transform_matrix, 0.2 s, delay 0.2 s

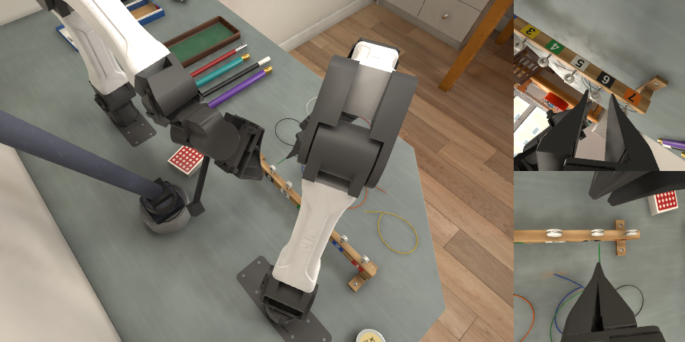R 264 -97 82, -44 33 -84, -13 90 41, 0. L 173 -83 85, 65 -31 -69, 0 91 -41, 28. Camera -31 -334 647, 33 39 -86, 76 -65 0
right matrix: -0.892 -0.125 -0.435 0.264 -0.285 0.901 0.326 -0.097 0.352 0.415 -0.839 0.082; gripper: 0.000
left matrix: -0.762 -0.002 0.648 0.173 -0.268 0.911 -0.312 -0.083 -0.590 -0.412 -0.695 0.085; gripper: 0.028

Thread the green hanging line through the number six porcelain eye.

right matrix: -0.886 -0.126 -0.445 0.255 -0.289 0.902 0.320 -0.098 0.362 0.412 -0.836 0.079
left matrix: -0.762 0.001 0.648 0.173 -0.266 0.912 -0.313 -0.084 -0.591 -0.410 -0.694 0.085
